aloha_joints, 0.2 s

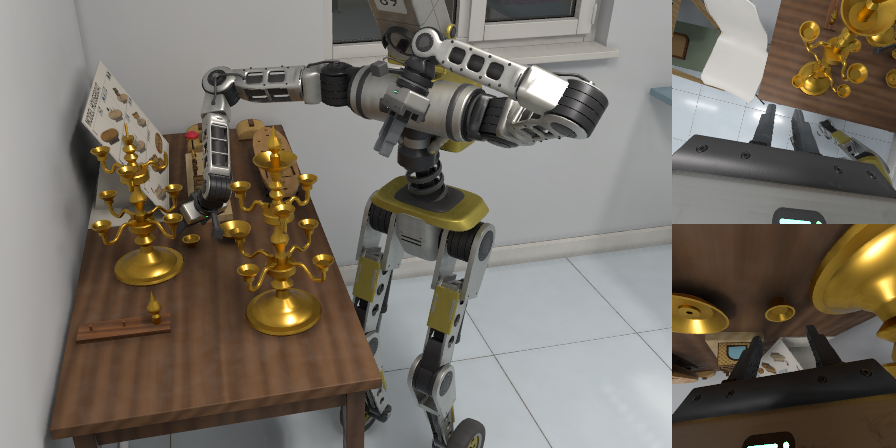R joints 86 65 -123 104 -126 90 -30, 348 -478 851, -11 -66 -75, 99 -17 0, 61. L joints 124 45 -78 129 -75 89 47, 337 97 1208, 44 -19 -88, -63 -77 -15, 24. Torso joints 443. Base. Camera 1382 758 1743, -70 -52 -50, -59 81 -1
[2.155, 0.780, -1.359, 2.250, -1.303, 1.551, 0.828, 0.22, 1.498, 1.143, -2.146, 1.816, -2.201, 1.577, -0.518, 0.55, 0.443, 0.000, 0.000, 0.000]

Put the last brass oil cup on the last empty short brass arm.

[2.155, 0.780, -1.359, 2.250, -1.303, 1.551, 0.827, 0.22, 1.444, 1.114, -2.155, 1.763, -2.217, 1.523, -0.497, 0.54, 0.443, 0.000, 0.000, 0.000]
